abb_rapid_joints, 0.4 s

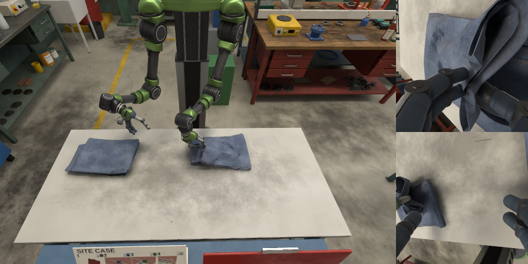R joints 36 11 107 81 -112 107, 499 -309 224, 26 48 -84, -20 -82 -54, 100, tips 0 -59 146, 12 57 147, -12 58 147. L joints -31 24 81 -8 -104 119, 553 60 128, 6 72 -69, 6 -69 -72, 2, tips 0 18 143, 12 -1 146, -12 -1 146. Torso joints 687. Base. Camera 1277 -5 1114, -65 3 -76, 3 100 1
T_ROB_R: MoveAbsJ [36.4,10.5,107.4,81.5,-111.8,106.7], vmax, fine, tool0;
T_ROB_R: g_MoveTo 99.5;
T_ROB_R: Set_thumb [0.0,-58.8,145.8];
T_ROB_R: Set_index [11.5,57.4,146.9];
T_ROB_R: Set_middle [-11.5,58.1,146.8];
T_ROB_L: MoveAbsJ [-31.0,24.0,81.1,-7.9,-103.7,119.3], vmax, fine, tool0;
T_ROB_L: g_MoveTo 2.1;
T_ROB_L: Set_thumb [0.0,18.4,142.5];
T_ROB_L: Set_index [11.5,-0.8,145.9];
T_ROB_L: Set_middle [-11.5,-0.8,145.8];
Set_torso [687.2];
Set_base [0.0,0.0,0.0];

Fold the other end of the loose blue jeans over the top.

T_ROB_R: MoveAbsJ [41.4,11.5,102.0,87.8,-112.7,109.1], vmax, fine, tool0;
T_ROB_R: g_MoveTo 100.1;
T_ROB_R: Set_thumb [0.0,-58.2,145.6];
T_ROB_R: Set_index [11.5,57.8,146.9];
T_ROB_R: Set_middle [-11.5,58.5,146.8];
T_ROB_L: MoveAbsJ [-33.0,28.1,67.8,-8.1,-99.3,122.0], vmax, fine, tool0;
T_ROB_L: g_MoveTo 0.0;
T_ROB_L: Set_thumb [0.0,2.0,135.8];
T_ROB_L: Set_index [11.5,14.8,136.9];
T_ROB_L: Set_middle [-11.5,15.2,136.7];
Set_base [0.0,-0.1,0.0];
